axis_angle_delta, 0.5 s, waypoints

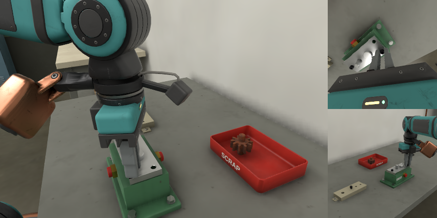R 380 -353 90, 0 0 -100, -58 -82 0, 12. Camera 279 -635 323, 47 78 -42, 84 -54 -7

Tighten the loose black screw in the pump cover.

position: 0.0 0.0 0.1; rotation: -0.15 -0.01 -0.99 0.2; gripper: 2.8
